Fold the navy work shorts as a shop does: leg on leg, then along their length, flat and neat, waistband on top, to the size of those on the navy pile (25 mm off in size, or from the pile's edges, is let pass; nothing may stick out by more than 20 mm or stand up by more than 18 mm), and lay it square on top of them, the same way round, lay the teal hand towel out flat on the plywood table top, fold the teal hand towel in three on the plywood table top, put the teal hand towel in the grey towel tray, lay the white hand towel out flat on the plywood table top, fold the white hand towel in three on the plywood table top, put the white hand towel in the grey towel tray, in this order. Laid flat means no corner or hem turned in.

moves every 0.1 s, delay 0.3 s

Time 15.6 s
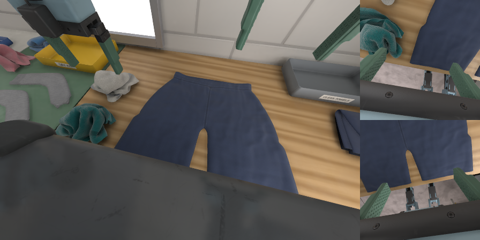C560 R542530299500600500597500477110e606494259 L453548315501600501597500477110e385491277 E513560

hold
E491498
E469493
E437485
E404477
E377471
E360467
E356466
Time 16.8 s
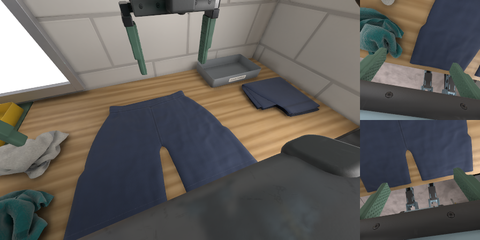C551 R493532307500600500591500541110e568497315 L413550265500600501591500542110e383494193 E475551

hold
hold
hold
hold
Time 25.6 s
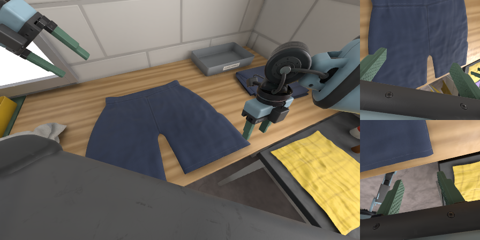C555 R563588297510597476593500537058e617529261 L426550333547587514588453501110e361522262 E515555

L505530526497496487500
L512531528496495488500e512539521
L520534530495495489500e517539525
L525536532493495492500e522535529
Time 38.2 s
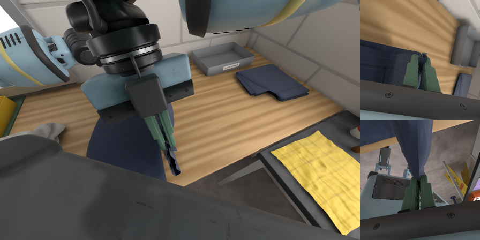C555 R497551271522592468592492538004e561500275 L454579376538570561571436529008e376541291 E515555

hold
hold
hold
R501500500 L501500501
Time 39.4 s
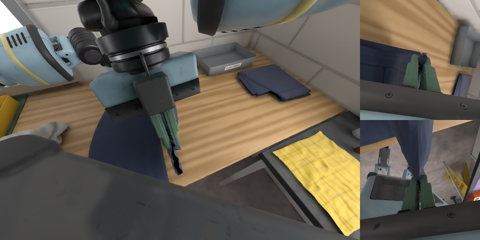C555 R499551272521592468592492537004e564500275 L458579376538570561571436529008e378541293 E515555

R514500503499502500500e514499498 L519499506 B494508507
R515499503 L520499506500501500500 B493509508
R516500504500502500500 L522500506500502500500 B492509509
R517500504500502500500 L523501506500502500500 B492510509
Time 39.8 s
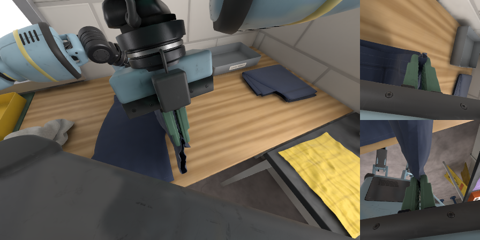C555 R504550273521592468593492536004e568500275 L464579378540569560572436527008e382540297 E515555

R518499504500502500500 L525500506500502500500 B491511509
R519500504500502499500 L527500507500502500500 B491512510
R520500504500502499500 L528500507500502500500 B491512511
R520500503500502500500e519499494 L528499507501502500500 B490512511
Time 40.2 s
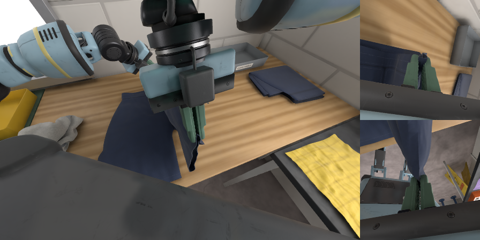C555 R511551275520592467594492533004e575501274 L474579381541570559572436525008e389540303 E515555

R522500504500502500500 L530500507501502500500 B490512512
R522499503500502500500 L531499506500502500500 B490513512
R523500503499502500500 L531500507500502500500e527497512 B489513512
R523500504499503500500 L531500507500502500500 B489513512
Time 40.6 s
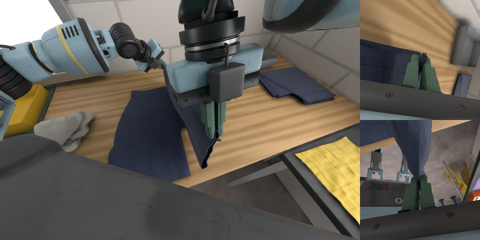C555 R518551277519592466595491530004e582501272 L484579384543570558573436523008e398541308 E515555

R523500503500503500500 L531499506500502500500 B489513512
R523499503e518500491 L533499506500503500500 B489514512
R522500503500502499500e517500491 L532501506 B490514512
R523499503500503499500e518501490 L532500505501502500500 B490514512
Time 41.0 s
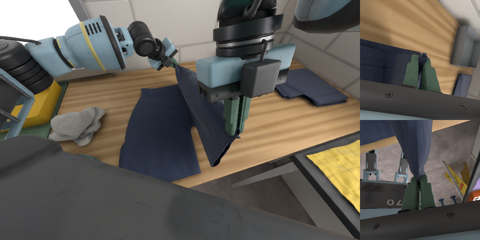C555 R529551278517592465596492526004e592503269 L499579387545570556574436521008e410540313 E515555

R523500502e518504491 L531500505501502500500 B489513512
R522500501500502500500e517504491 L531499504500502500500 B489513512
R522500501500503500500e516504491 L531499504500502500500 B490513512
R522500502e516503490 L530500504500502500500 B490512511
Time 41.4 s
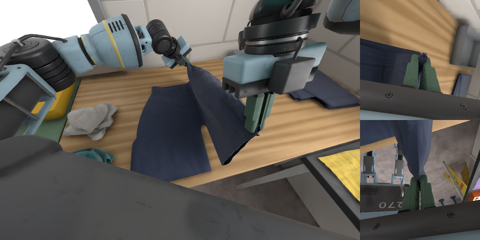C555 R538551280517592465597491523004e599504266 L512579389547570554574436518008e422541316 E515555

R520500502500502500500e514502490 L528501504501502500500 B490512511
R520500501500502500500 L528499503501502500500 B491512510
R518499500500502500500 L526499502500502500500 B492511510
R518500501 L525500503500502500500 B492510509
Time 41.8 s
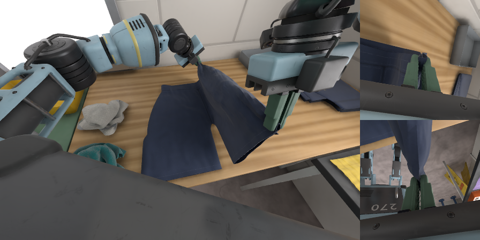C555 R547551281515592464598491520004e606506262 L525580391549570553575436516008e435541318 E515555

R518500501499502500500 L524501503500502500500 B492510509
R516500500 L522500502 B492509508
R514499500500501499500 L519499502501501500500 B493508508
R513500500500501499500 L518499501501501500500 B494508507
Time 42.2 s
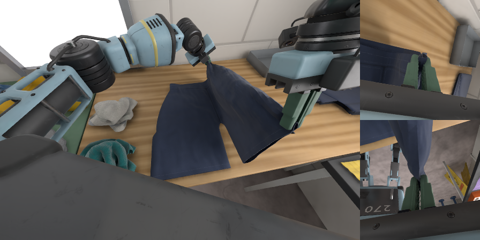C555 R556551281514592464598492517004e613507257 L538580392550570551576436513008e449542317 E515555

R512500500500502500500 L518500501500501500500 B495507506
R510500500e506499493 L515500502500501501500 B495506505
R509500500 L512499501 B496505505
R508500500500501500500 L510499500501501500500 B497505504
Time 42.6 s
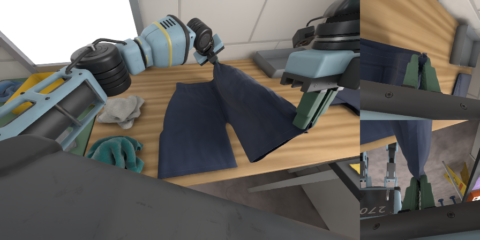C555 R563551282514592464598491515004e616509255 L547579393552569550576436511008e459542316 E515555

R506500500 L508500501 B497504503
R504500500 L506501502 B498503502
R503499499 L504500500 B499501502
L502500500
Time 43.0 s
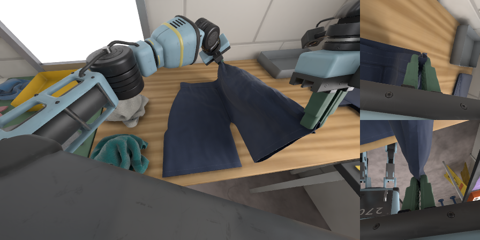C555 R566551282513592463599491514004e618509252 L552579393552570550576436510008e467543313 E515555

hold
hold
hold
hold
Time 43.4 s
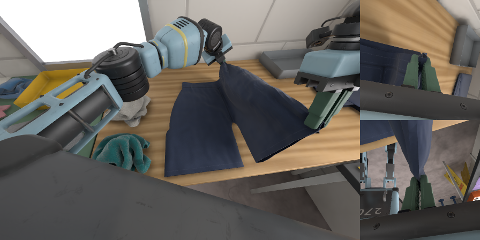C555 R568551282513592463599492513004e620510251 L554580393552569549576436509008e471543312 E515555

R500500500 L500500500
hold
hold
hold
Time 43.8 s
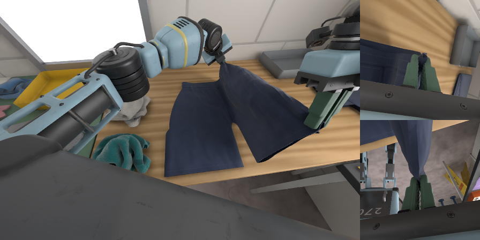C555 R568551282513592463599492513004e619510251 L554580393552569549576436509008e471543312 E515555

hold
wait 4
R493500499e495492501 L496500500
R484500499501500499500e489485503 L491500500499500501500
R475501499501500498500e483485509 L485500500499501501500
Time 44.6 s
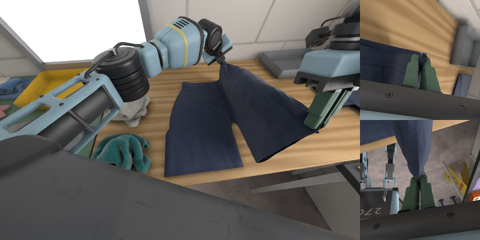C555 R568551282513592463599492513004e619510251 L554580393552569549576436509008e471543312 E515555

R470502499501500497500 L483499499499501501500
R469503499501500497500 L482500499498501501500
R469504498501500498500 L483501499498501502500
R471505497501500498500e478493514 L483501499498501502500
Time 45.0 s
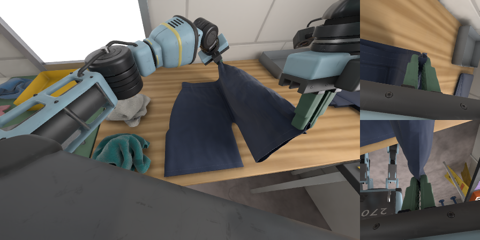C555 R562551282514592464599490513004e615505253 L551580393552570549577437509008e466543313 E515555

R470507497501500498500e477493513 L484502498
R470509496501500497500 L484504498499501502500
R470512496501500497500 L484507498498501502500
R472513496501500498500 L486507498498501502500
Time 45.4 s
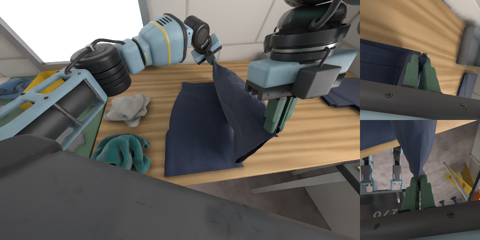C555 R547554281518592466598485513004e606502260 L542580393551573546578439510008e458543316 E515555

R473515497501500498500 L486510498498501502500
R473517497501500498500e474500513 L487510498498501502500
R474518497500500497500 L486509499498501502500
R475518497501500497500 L487509498
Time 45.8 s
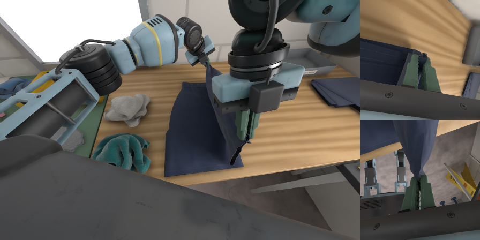C555 R535558279522592468597481512004e596501266 L536583392550575543580441510008e451544317 E515555

R476521497501500498500 L487511498499501501500
R477522497501500498500 L488512499498501502500
R479523497501500498500e475507510 L489512499498501502500
R480524498501500497500e476508509 L490513499498501502500
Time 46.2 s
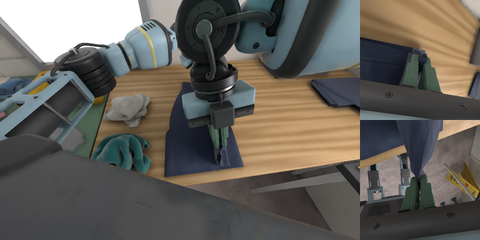C555 R525566278526591468597477512004e584502272 L531586391548577541582443510008e446545318 E515555

R482526498501500497500e476511509 L490513499499501502500
R483527498501500498500e475511508 L490515499499501502500
R484527498501500498500e479517509 L491515499498501502500
R486528498501500497500e481523510 L493515499
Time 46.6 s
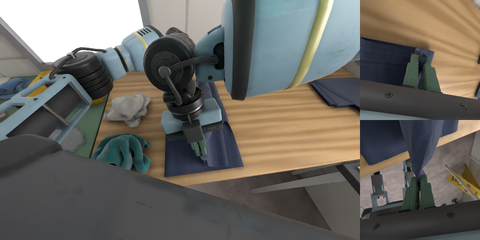C555 R515577277530591470595473512004e573506277 L525593390547580538583446511008e443548318 E515555

R487530498501500497500e481521508 L494515499498501502500
R489530499501499497500e481515505 L495514499498501502500
R492530499502499497500e485522506 L497514499498501502500
R494531499502499497500e491534508 L498513500498500502500
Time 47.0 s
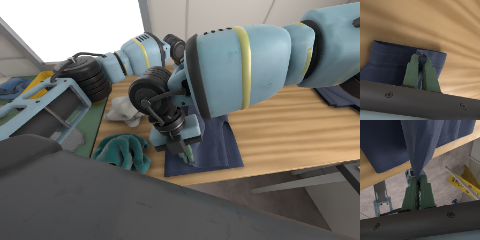C555 R508589276533590471594469512004e564513281 L522599390545582536585448511008e441550318 E515555

R496530499502500497500e495539507 L498512501498500503500e505501498
R497525499502500498500e497534505 L498509501499501502500e506501501
R499517499e497520502 L499507501499501501500
R499508499501499499500e498506500
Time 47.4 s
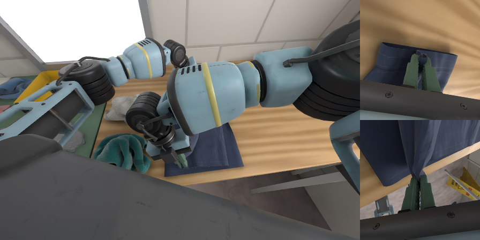C555 R505602275538589474593464512004e557524284 L520605390543584533587451511008e442553317 E515555

Re498501500 L501501500
R500501500500500500500
hold
hold
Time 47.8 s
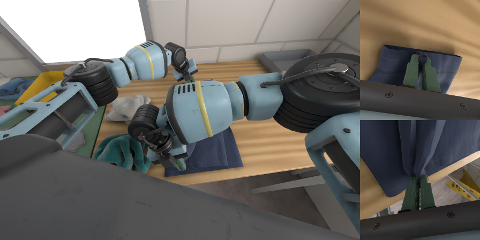C555 R504609275540589476592462512004e556534285 L520608390542585531587453511008e445553317 E515555

hold
R504492500499500501500 L501496500501499500500
R508483501499500502500 L503492501
R512474501499500503500 L505487501502499499500
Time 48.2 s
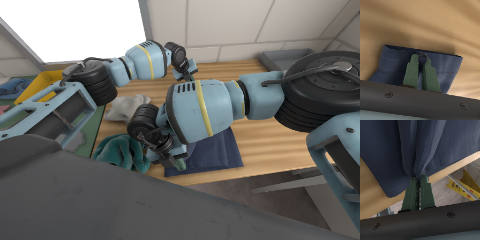C555 R504608275539589476592462512004e556534285 L520607390542585531587453511008e444553317 E515555

R516469501499500503500 L507485500502499498500
R518467502498501504500 L507484501502499497500
R519468502498501504500 L508484501502499497500
R521469502498500504500 L509484501502499498500
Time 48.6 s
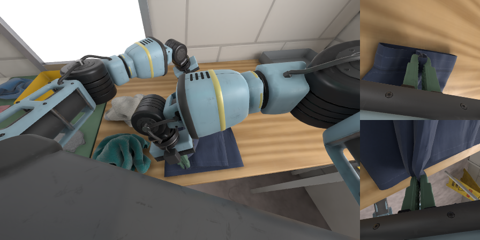C555 R507602275537589475593465512004e561530285 L521604390542584533587452511008e444552317 E515555

R521470502498500504500e529483491 L509485501502499498500
R522472503498501503500 L509487501502499498500
R522473503498501503500 L509487501503499498500
R523475502498500504500 L510488502503499498500
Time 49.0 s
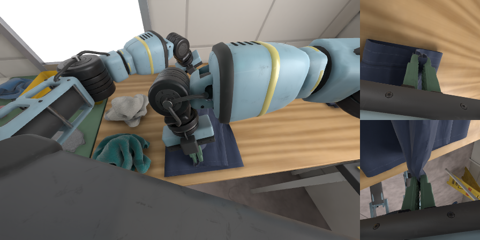C555 R517587276530591472595472512004e574523282 L525596390545582536585448511008e444549318 E515555

R525476502498500504500e529491487 L510488502502499498500
R526477503498500503500e526481483 L511489501502499498500
R526478503498500503500e523480482 L511489501502498498500
R527480503498500503500e525487482 L512491501502498497500
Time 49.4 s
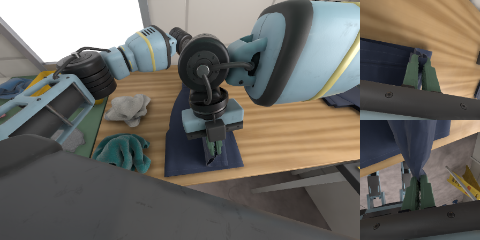C555 R526575278525592470597478512004e587518278 L529591391547579540583445510008e445548318 E515555

R529481503498500503500 L513490502502499497500
R530482503499500503500e525492481 L514491502502499498500
R531482503499500503500e523487478 L515490502502499498500
R533482503499500503500e523489477 L515491502503498498500
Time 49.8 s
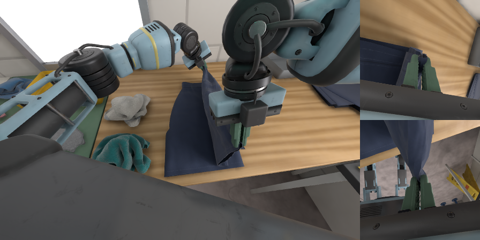C555 R536567279521592467598482512004e598511270 L533587391549576543581442511008e448546317 E515555

R533484504498500502500e522497480 L515493502503498497500
R534485504498500502500e522503482 L516493503502499497500
R534487504499500502500e521504482 L516494503502499498500
R528490503499500502500e516502485 L513494502502499498500
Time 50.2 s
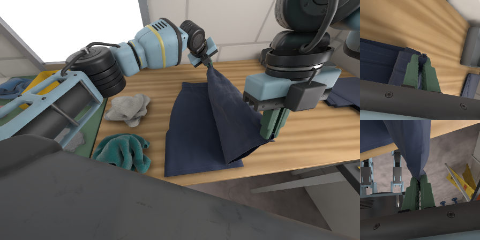C555 R552558281516593466598488513004e609507261 L540583392550573547579439510008e453545317 E515555

R520494502 L509497501
R509497501 L504499501
R502499500500500500500
R500500500
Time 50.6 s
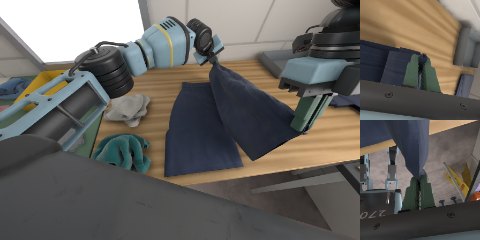C555 R564553282513592464599491513004e617508254 L546580393552570549576436510008e459544316 E515555

hold
hold
hold
hold
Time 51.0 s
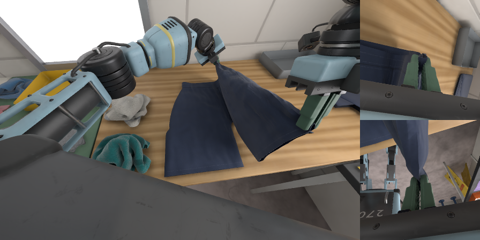C555 R566553282513592464599491513004e618509252 L547580393552570549576436510008e461544315 E515555

hold
hold
hold
hold
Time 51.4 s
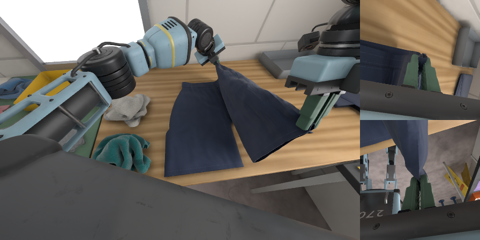C555 R566553282513592464599491513004e618509252 L547580393552570549576436510008e461544315 E515555

hold
hold
hold
hold
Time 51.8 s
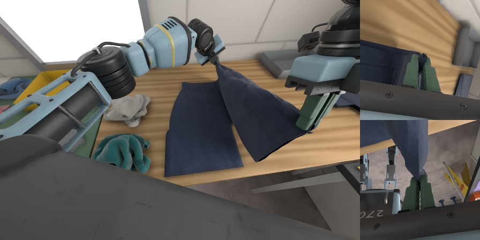C555 R566553282513592464599491513004e618509252 L547580393552570549576436510008e461544315 E515555

hold
hold
hold
hold
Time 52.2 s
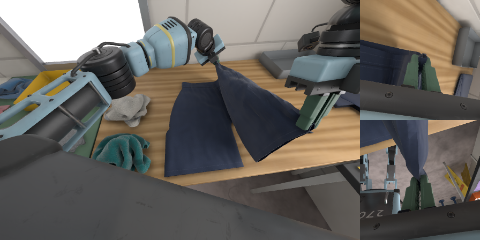C555 R566553282513592464599491513004e618509252 L547580393552570549576436510008e461544315 E515555

hold
Re502509503
Re502513505
Re502514505
R497504499 L498501500
R492509499500500499500e495495503 L496504499
R486515499500500498500e490485503 L493507499499500501500
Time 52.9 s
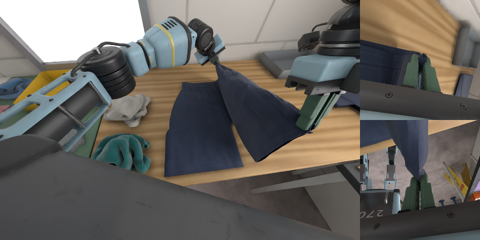C555 R566553282513592464599491513004e619512254 L547580393552570549576436510008e461544315 E515555

R482519498500501497500e486486507 L491509499
R480522497500501497500e486494511 L490510499499501501500
R479522498501500497500e486501514 L490509499499501502500
R479521498501500497500 L491509498498501502500
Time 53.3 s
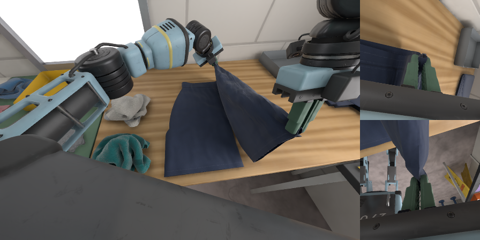C555 R562558282515592464599489512004e617511255 L545582393552570548577437510008e459544316 E515555

R479521497501500497500 L491510498
R479520497502500497500 L491509499499501501500
R479520497502500497500 L491510499498501502500e494500500
R478520498501500497500 L491509499498501502500
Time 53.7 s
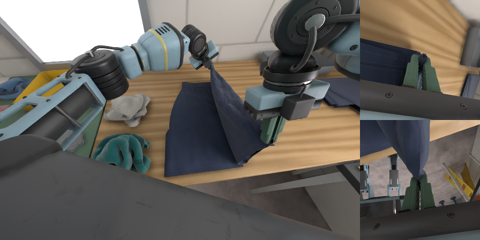C555 R553567281519592465598484512004e610510261 L541586392551572546578439510008e455546316 E515555

R478520497501500498500 L491508499
R478520497501499498500 L491510499499501501500
R478520497501499497500e477503514 L491509499498501502500
R478520497501500497500 L490509499498501502500
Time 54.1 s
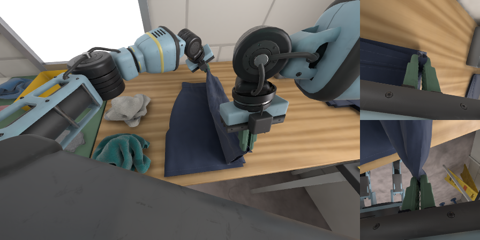C555 R544576280524591467597479512004e603512268 L537590392550574544580440510008e452547317 E515555

R477519497502500497500 L490509499498501501500
R477519497502500497500 L490510499498501501500
R477519497501500497500 L491509499498501501500
R478519497501500497500 L490509499499501501500
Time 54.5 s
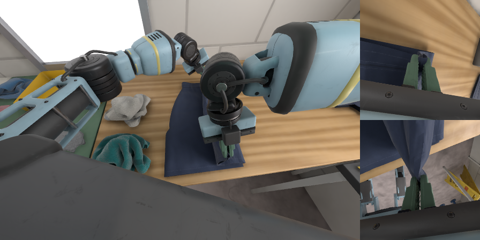C555 R535584278527591468596476512004e593515274 L533594391549576542581442510008e449549317 E515555

R478518497502500497500 L490509499499501501500
R477518497502499497500 L490510499498502501500
R477519497502499497500e470507507 L490510499498501501500
R477519497502500497500 L489510499498501501500e494502501
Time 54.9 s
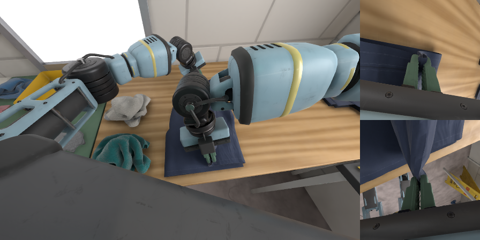C555 R524593277532590470595470512004e581519280 L529598391549578539582444511008e446551317 E515555

R476518496502500497500e471515506 L490510499498501501500e497499501
R477517497501499497500e473520505 L490508500498501501500e496502499
R477518496501499497500 L490512499498501502500
R480514497501500498500 L491508500499501501500
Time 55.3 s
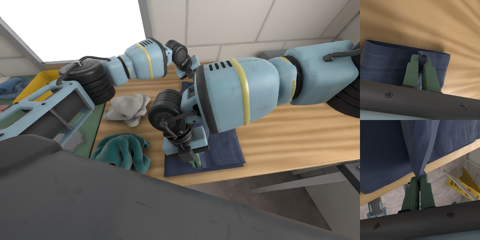C555 R516599275536589473593466511004e568522283 L525602390548580536583445511008e443552317 E515555

R486510498501500499500e486513501 L493505499
R493506499501500499500e495512501 L497503500499500500500
Re498504500 L500501500
hold
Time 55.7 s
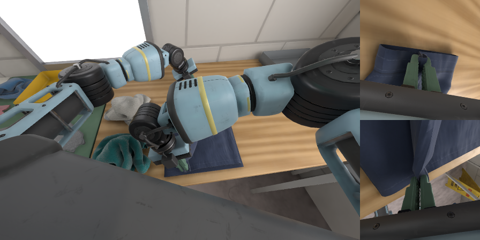C555 R506607274540588475592461511004e556530285 L521606390548581533584447511008e441554317 E515555

hold
hold
hold
hold
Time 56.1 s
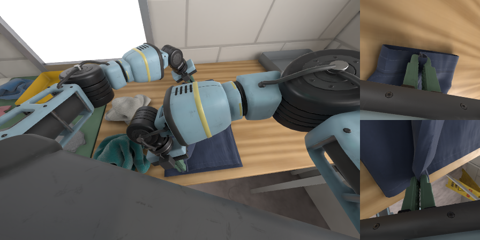C555 R504609274541588476591461511004e554533285 L520608390548582532584447511008e441555317 E515555

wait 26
R499500499499500502500 L499500501500500502500
R498500499499500504517 L498500501500500505513
R498499499499500506500 L498499500500500507500
R497498499499500507526 L497499500499500508522
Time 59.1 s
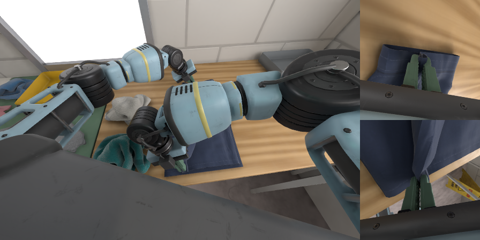C555 R504609274541588476591461511004e555533285 L520608390547582532584447511008e441555317 E515555

R496498500499500507500 L495499500499500508500
R495498500499500508511 L494498500499501508512
R494497499499500508500 L492497500499500508500
R492496499499500507500 L492496498498500509500
